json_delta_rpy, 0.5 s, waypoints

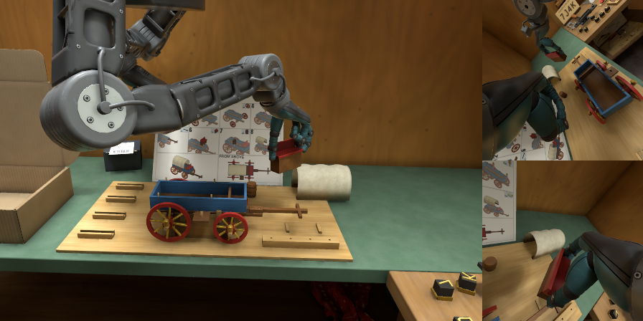R 309 17 1024, 2 3 -100, 66 75 3, 80, tips 14 0 125, 24 96 127, 7 94 125, -10 42 56. L -13 -28 1073, -4 17 -98, -98 -22 1, 0, tips 16 -40 106, 19 -51 107, 7 -44 68, -10 -41 60. Base. Camera 372 -778 1308, -20 91 -37, 97 23 3

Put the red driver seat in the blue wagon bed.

{"right": {"position": {"x": -40.6, "y": -30.5, "z": -0.2}, "rotation": {"roll": 1.2, "pitch": -0.5, "yaw": 21.4}, "grip": 0.68, "thumb": {"thumb_x": 0.6, "thumb_y": 15.9, "thumb_z": 1.1}, "index": {"index_x": 0.0, "index_y": -0.9, "index_z": 0.6}, "middle": {"middle_x": -0.1, "middle_y": -10.9, "middle_z": -0.7}, "ring": {"ring_x": 0.0, "ring_y": -0.4, "ring_z": 0.7}}, "left": {"position": {"x": -0.1, "y": -0.1, "z": 0.0}, "rotation": {"roll": 0.1, "pitch": 0.0, "yaw": 0.0}, "thumb": {"thumb_x": 1.5, "thumb_y": -2.1, "thumb_z": -0.8}, "index": {"index_x": 0.4, "index_y": 1.7, "index_z": -0.5}, "middle": {"middle_x": 0.0, "middle_y": 0.0, "middle_z": 0.1}, "ring": {"ring_x": 0.0, "ring_y": 0.0, "ring_z": -0.7}}, "base": {"forward": -0.1, "left": 0.0, "turn_left": 0.0}}
